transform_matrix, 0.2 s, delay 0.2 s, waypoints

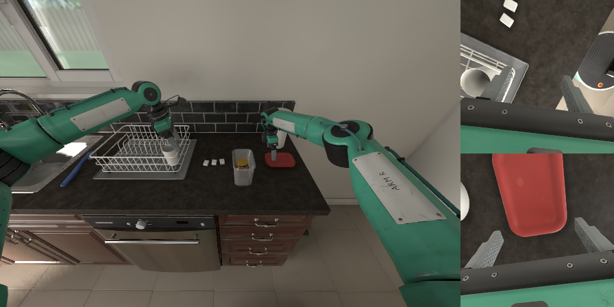R 817 -223 77, 0 -17 -98, -100 -1 0, 110. L 664 219 237, 8 -25 -97, -96 -27 0, 76. Camera 144 1 590, 79 0 -62, 0 -100 0
right matrix: 0.006 -1.000 0.003 0.817 -0.985 -0.007 -0.174 -0.223 0.174 -0.002 -0.985 0.077; gripper: 0.110
left matrix: 0.261 -0.962 0.075 0.664 -0.930 -0.272 -0.249 0.219 0.260 -0.005 -0.966 0.237; gripper: 0.076

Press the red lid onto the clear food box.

right matrix: 0.007 -1.000 0.004 0.815 -0.984 -0.008 -0.175 -0.225 0.175 -0.003 -0.984 0.079
left matrix: 0.261 -0.963 0.071 0.664 -0.931 -0.270 -0.247 0.217 0.257 -0.002 -0.966 0.237
